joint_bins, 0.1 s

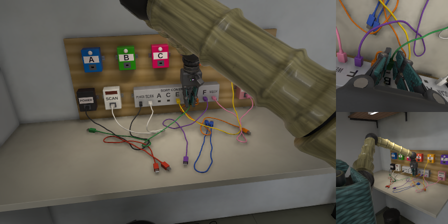R joints 123 26 -76 94 64 -54 -32, 357 -936 98, 3 -15 -99, 98 19 0, 16. Torso joints 610. Base. Camera 386 39 527, 6 -89 -44, -100 -6 -3

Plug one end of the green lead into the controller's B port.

128 129 128 127 128 128 128 0 128 128 128 128
